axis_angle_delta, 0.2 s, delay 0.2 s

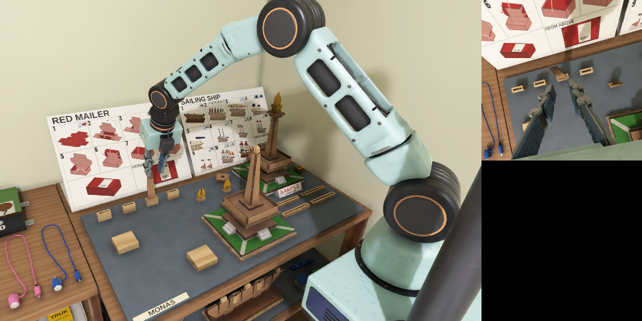R 672 202 166, 38 0 -92, 0 -100 0, 27. Base. Camera -141 525 674, 69 -55 -48, -59 -81 8

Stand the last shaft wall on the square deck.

position: 0.8 0.1 -0.5
base: 0.0 0.0 0.0
